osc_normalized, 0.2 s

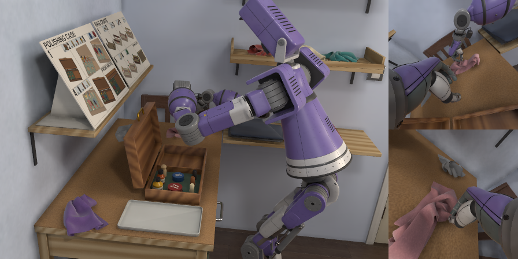R 623 -183 14, 2 1 -100, 91 41 2, 0, tips 16 41 122, 16 55 124, 7 45 63, -10 43 56. L 524 28 152, 0 0 -100, -59 81 0, 35, tips 15 -22 125, 24 -72 126, 6 -72 125, -10 -40 66. Base. Camera -332 1453 826, 44 -80 -39, -86 -50 5

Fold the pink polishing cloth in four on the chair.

[0.000, -0.005, 0.006, 0.000, 0.000, 0.000, 1.00, 0.005, 0.007, -0.003, 0.004, -0.013, -0.002, 0.000, 0.000, 0.000, 0.000, 0.000, 0.000, 0.000, 0.000, 0.000, 0.000, 0.000, 0.000, 0.27, 0.000, 0.000, 0.000, 0.000, 0.000, 0.000, 0.000, 0.000, 0.000, 0.000, 0.000, 0.000, 0.000, 0.000, 0.000]
